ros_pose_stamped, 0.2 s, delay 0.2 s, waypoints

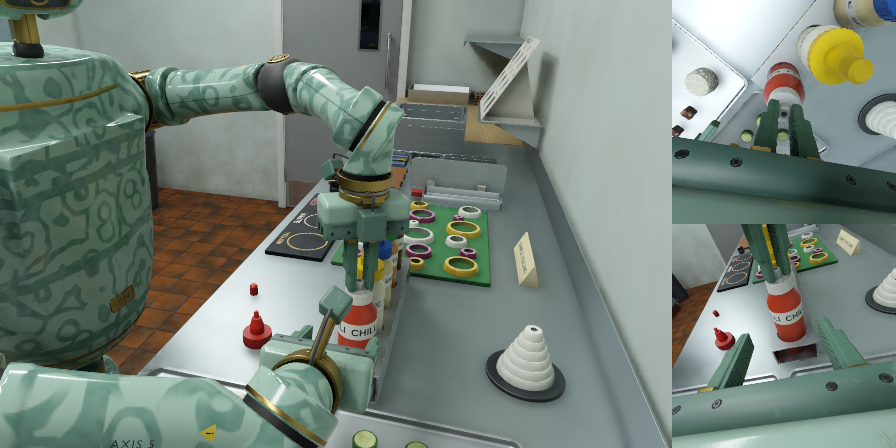R 551 -118 1023, -1 95 -30, 100 0 -1, 72. L 553 -20 1054, 0 0 -100, 87 50 0, 13. Base. Camera 666 -598 1387, -23 89 -39, 97 26 2
right_pose: {position: {x: 0.5510, y: -0.1185, z: 1.0226}, orientation: {x: -0.571, y: -0.571, z: -0.415, w: 0.420}}
right_gripper: {position: 0.0720}
left_pose: {position: {x: 0.5531, y: -0.0202, z: 1.0541}, orientation: {x: -0.501, y: -0.866, z: 0.002, w: 0.001}}
left_gripper: {position: 0.0130}
base: {forward: 0.0000, left: 0.0000, turn_left: 0.000}

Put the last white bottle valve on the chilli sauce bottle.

right_pose: {position: {x: 0.5510, y: -0.1187, z: 1.0227}, orientation: {x: -0.575, y: -0.570, z: -0.413, w: 0.417}}
left_pose: {position: {x: 0.5526, y: -0.0200, z: 1.0536}, orientation: {x: -0.501, y: -0.866, z: 0.002, w: 0.001}}
left_gripper: {position: 0.0349}
base: {forward: 0.0000, left: -0.0003, turn_left: 0.000}
